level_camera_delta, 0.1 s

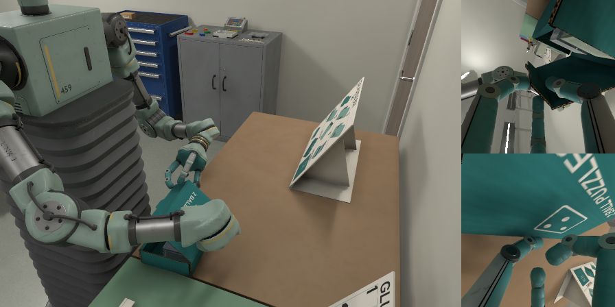R -50 632 630, -9 76 65, 43 -56 71, 10, tips 0 0 147, 17 9 108, -17 10 109. L -137 567 750, -25 18 -95, 61 79 -1, 26, tips 0 21 147, 19 -11 147, -18 -10 146. Base. Camera 688, 0 53 85, 100 -1 0

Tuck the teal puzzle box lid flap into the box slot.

R499502501500500500503t500496502i500500501m500500500 L505499517501500501499t500501499i499501500m500500500 B500500500
